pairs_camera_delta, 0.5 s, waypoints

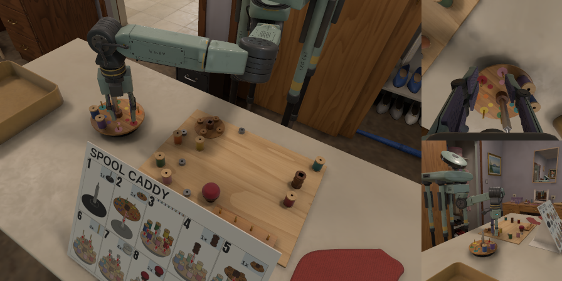R -262 -81 872, -6 68 73, -97 13 -20, 43. Base. Camera 709, 5 -68 -73

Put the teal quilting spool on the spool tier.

position x=+185 y=+34 z=-13 rotation rx=+0.2 ry=-0.9 rz=-1.6 | base forward=+0 left=+0 turn_left=+0.0
